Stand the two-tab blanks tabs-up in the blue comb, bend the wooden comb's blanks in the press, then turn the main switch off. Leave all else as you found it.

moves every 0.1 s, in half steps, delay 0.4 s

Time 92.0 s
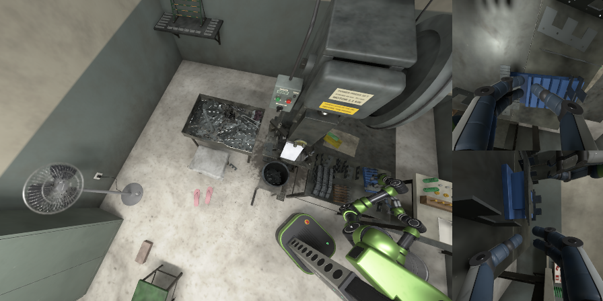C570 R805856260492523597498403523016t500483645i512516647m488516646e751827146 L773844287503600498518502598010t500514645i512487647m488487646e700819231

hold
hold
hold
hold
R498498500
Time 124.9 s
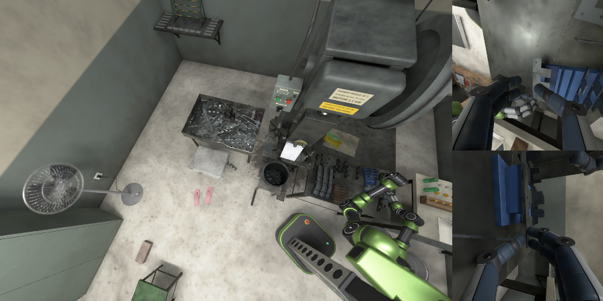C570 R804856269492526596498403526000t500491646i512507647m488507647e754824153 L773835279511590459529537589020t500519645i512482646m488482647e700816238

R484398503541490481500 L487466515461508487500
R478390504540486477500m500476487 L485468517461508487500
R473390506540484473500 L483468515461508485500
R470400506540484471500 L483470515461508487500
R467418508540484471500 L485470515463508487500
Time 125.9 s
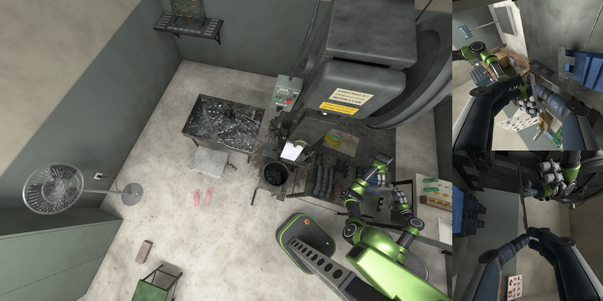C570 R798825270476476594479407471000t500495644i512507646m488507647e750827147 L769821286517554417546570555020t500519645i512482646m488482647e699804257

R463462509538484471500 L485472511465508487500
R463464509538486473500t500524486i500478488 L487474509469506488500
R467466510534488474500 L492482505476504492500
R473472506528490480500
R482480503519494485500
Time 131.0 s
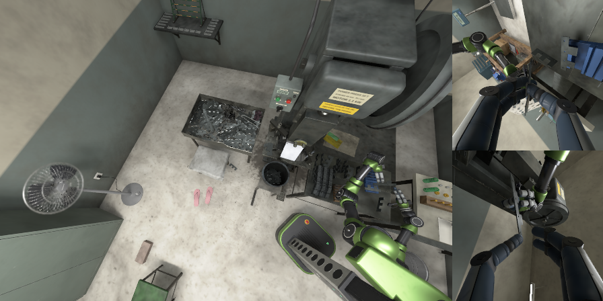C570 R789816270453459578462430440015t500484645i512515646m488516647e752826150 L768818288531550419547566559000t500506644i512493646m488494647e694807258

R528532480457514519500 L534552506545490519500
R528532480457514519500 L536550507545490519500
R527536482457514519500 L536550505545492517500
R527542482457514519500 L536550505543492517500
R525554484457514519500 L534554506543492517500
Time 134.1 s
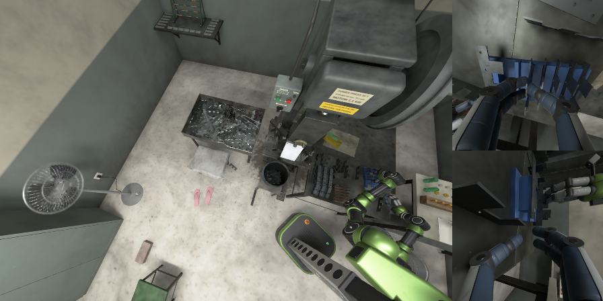C570 R805857260483532593494405532016t500483645i512516646m488516647e755825150 L785851297512598485521513597000t500506644i512493646m488494647e705812239

L498514498
hold
hold
L498498498
L498498500
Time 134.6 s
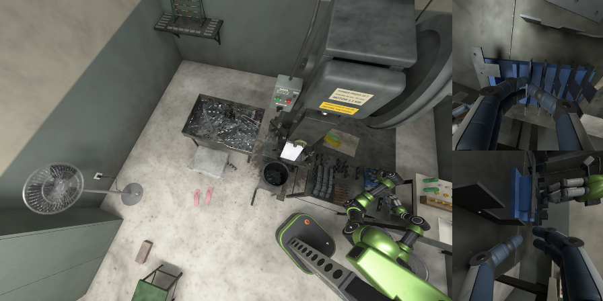C570 R805857260483532593494405532016t500483645i512516646m488516647e755825150 L785854297511598484522513597000t500506645i512493646m488494647e705812239

hold
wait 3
Lt500479488i500519489m500521489
L500500500t500491496i500509496m500509496
Lt500501500i500499500m500499500
L500498500t500502500i500498500m500498500
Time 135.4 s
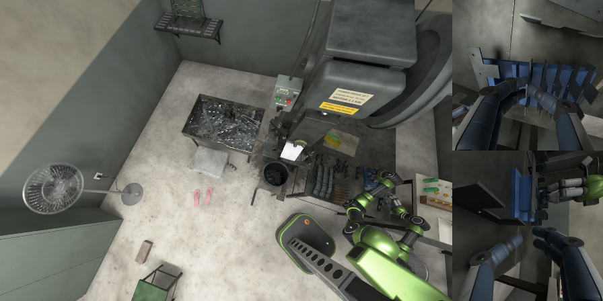C570 R805857260483532593494405531016t500483645i512516646m488516647e755825150 L785855297512598485522513597000t500506644i512493646m488494647e705812239

L498486498t500503500i500498500m500498500
L494470496t500505500i500497499m500497499
L479458482504498504500t500506500i500496500m500495499
L458456465510498507500
L434462445515496511500t500503501i500498501m500497500
L415468432519496515500m500499500
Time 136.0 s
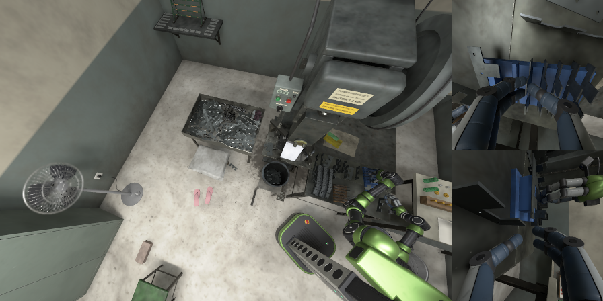C570 R805857260483532593494405532016t500483645i512516646m488516647e755825150 L785854297512598485522513597001t500509645i512490646m488491647e705812239

L407478425519496517500
L413488422517496515500
L437502427511496511500
L460512437
L481512457
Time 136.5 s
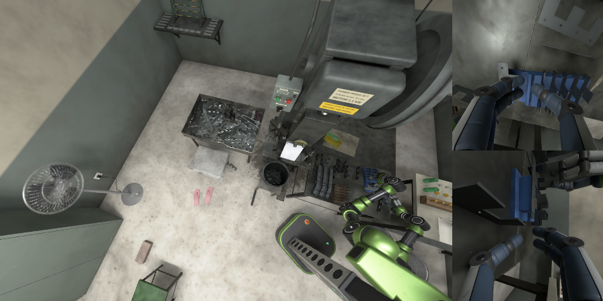C570 R805857260483532593494405531016t500483645i512516646m488516647e755825150 L774846289506600493519505598011t500514645i512486647m488486646e700818233

L492508477
hold
hold
hold
hold
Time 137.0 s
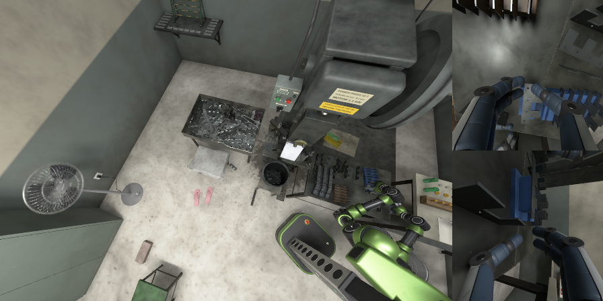C570 R805857260483532593494405531016t500483645i512516646m488516647e755825150 L764847276501600500517500599011t500514646i512486647m488486646e691826223

hold
R495498514 L498518498500502500500
R492498527 L498536498
R491498535 L498546498
R492500533 L498540498502502500500
R492500529 L498526498
R492500527 L502514498
L514504497500500500500
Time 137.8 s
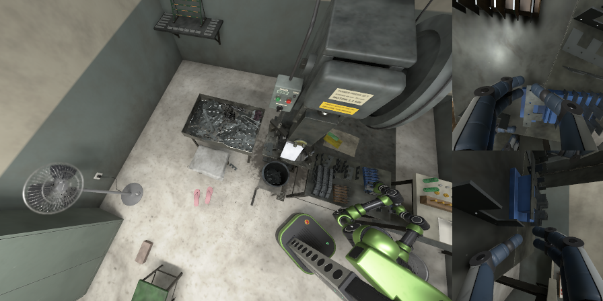C570 R805857262483532593494405531016t500483645i512516646m488516647e755824151 L764850276500600500517500598011t500514646i512486647m488486646e690826222

R497500510 L527502494
L539498493
L545498491
L545498491
L541498491
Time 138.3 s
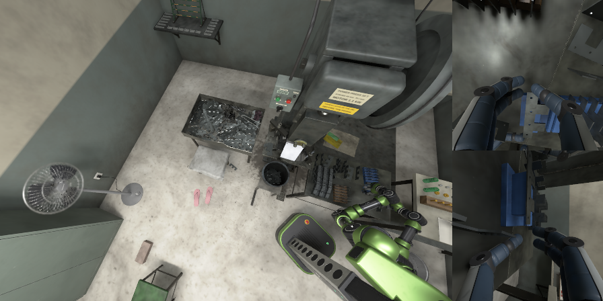C570 R804857268483532593494405531016t500483645i512516646m488516647e756822155 L764855276500600500518500598011t500514646i512486647m488486646e688827221

L529498494
L514494495
L498482498
L490466499
L488464501
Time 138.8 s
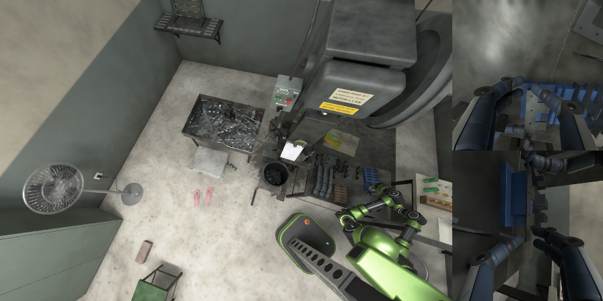C570 R804858269483532593494405532016t500483645i512516646m488516647e757822156 L773855274499600500518500598011t500514646i512486647m488486646e694824222

L490472501
hold
hold
hold
hold
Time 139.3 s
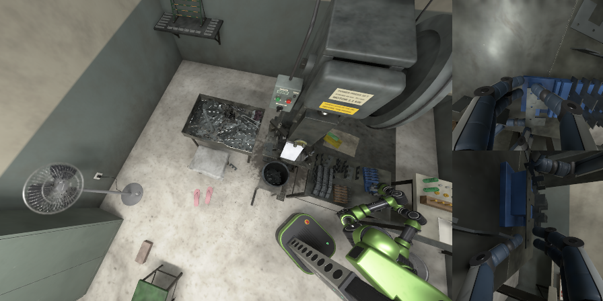C570 R804857269483532593494405531016t500483645i512516646m488516647e757822156 L774852274500600500518500598011t500514646i512486647m488486646e696823222

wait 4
R498498498
hold
hold
hold
R502498500500496500500t500504500i500496500m500495500 L498486504490502497500t500505500i500496500m500496500
R504498504500492500500 L497476510480504493500
Rt500504500i500496500m500495500 L497464516473506490500i500496500m500496500
Rt500504500i500496500m500494500 L495460520467506490500
Rt500504500i500496500m500495500 L495458520463508489500
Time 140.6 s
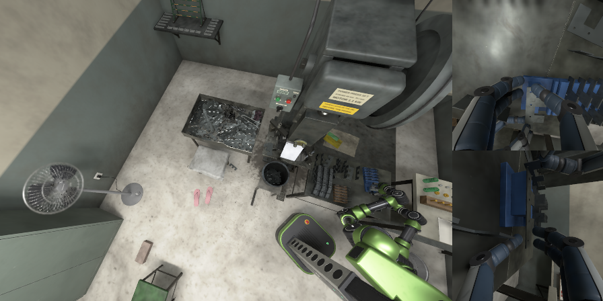C570 R804857269483532593494405532016t500483645i512516646m488516647e756822156 L773850274500600500518500598011t500514646i512486647m488486646e696823223

Rt500504500i500496500m500494500 L495456520463508487500
Rt500505500i500495500 L495456520461508487500
R498498500502500500500t500499500m500499499 L495454520461508487500
R498492500512500503500t500501500i500499500m500498499 L495454520461508487500
R498486498524500506500t500512494i500492496m500490495 L495456520461508487500
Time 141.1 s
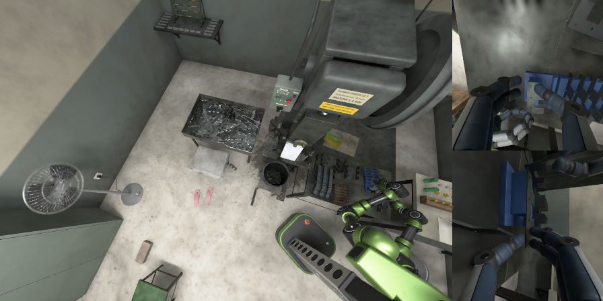C570 R804857269480532593493405531004t500489645i512511646m488509647e758821157 L773844277505598482522516596020t500519646i512482647m488482646e698820229

R498474496535500509500t500523487i500486492m500482491 L495456520463508487500
R498462496541498509500t500528482i500480488m500478488 L493458520463508487500
R496442498546496503500t500526484i500480489 L491460517461508487500
R492424499544494495500t500524485m500478488 L489462517461508487500
R484404501543490487500 L487466515461508487500
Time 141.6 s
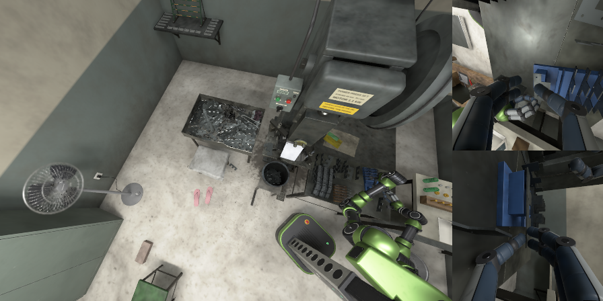C570 R804857270479527594494404527000t500491645i512507647m488506646e758821156 L772835280511589456530539587020t500519646i512482647m488482646e700815240

R478388504542488479500 L487466515463508485500
R474388504540486475500 L487468515461508485500
R471396506540486473500 L485468515461508487500
R470412506540486473500 L487468513461508487500
R467428508540486473500 L487468513463508487500
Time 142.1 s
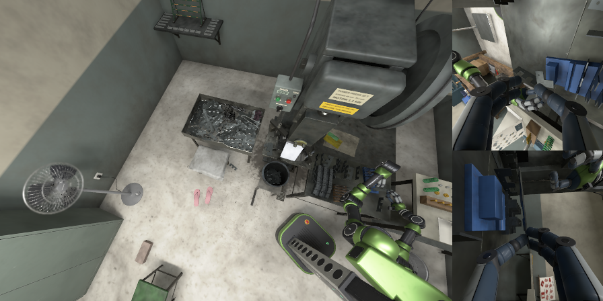C570 R803844270476499597494400498000t500493644i512506645m488505646e756824152 L771827283515573433538558572020t500519646i512482647m488482646e700809250

R463444507540486473500 L487468513463506487500
R463454507540486471500 L487470511463506487500
R463460507540486471500 L487470513461506487500
R463460507540486473500 L487470511463508487500
R463460507538486473500 L487470511463508487500
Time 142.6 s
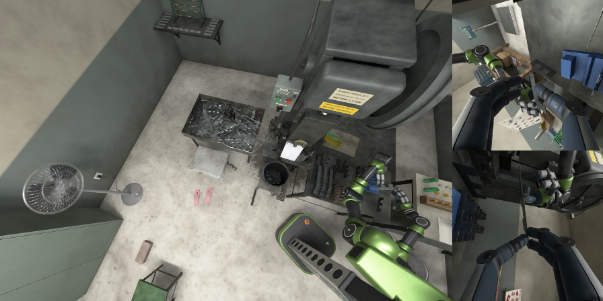C570 R797825271465479591478407470000t500493644i512506645m488505646e755824151 L769821286516551416548571552020t500519646i512482647m488482646e699803259

R463462507538486473500 L489472509467508490500
R467466508534488474500 L492480505476504492500
R473472506530490480500
R482480503519494487500
hold
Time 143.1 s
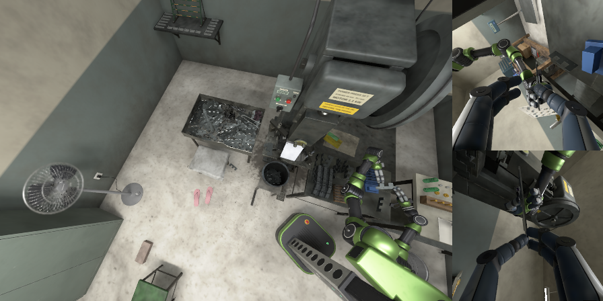C570 R789816273450464579466425444000t500493644i512506645m488505646e755824153 L766815288515526405556577530020t500519646i512482647m488482646e698797266

hold
hold
hold
Rt500523486i500480489m500477487
hold
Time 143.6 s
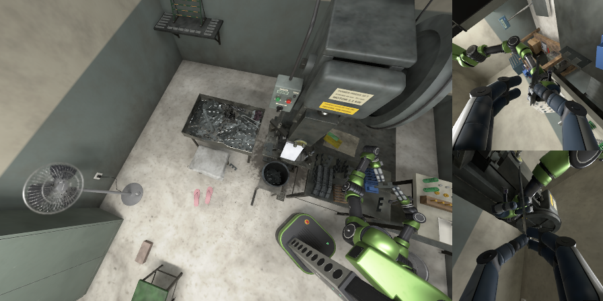C570 R784811274440458568461441430000t500493644i512506645m488505646e756822156 L765812290514515402559578521020t500519646i512482647m488482646e699794268

hold
hold
hold
R498496496 L498498494
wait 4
L499504486510490501500t500495500i500505500m500505500
L500508476520480503500
L498512468528472504500t500495500i500505500m500505500
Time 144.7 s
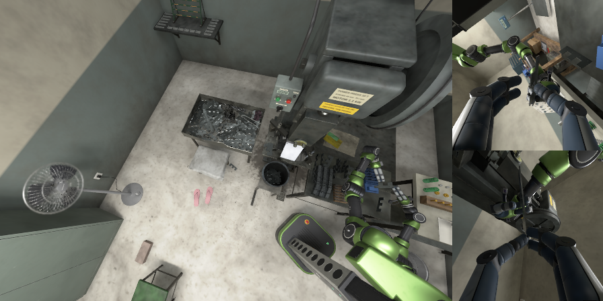C570 R784810274440458568461441429000t500493644i512506645m488505646e756822156 L765812289514515402559578521020t500519646i512482647m488482646e698794268

L498510466530470504500t500495500i500505500m500505500
L498506474522478504500t500495500i500505500m500505500
L499502484512488501500t500495500i500505500m500505500
Lt500495500i500506500m500505500
Lt500495500i500506500m500505500
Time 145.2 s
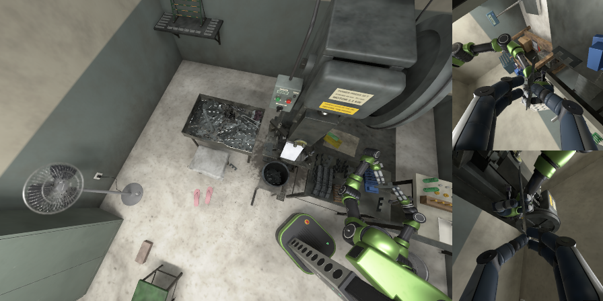C570 R784810274440458568461441429000t500493644i512506645m488505646e756822156 L765814286524526406555576535011t500514646i512487647m488487647e695802263

Lt500495497i500504498m500503498
Lt500485491i500511493m500511494
Rt500523487 Lt500476484i500519489m500518490
Lt500474483i500521488m500520489
Lt500476485
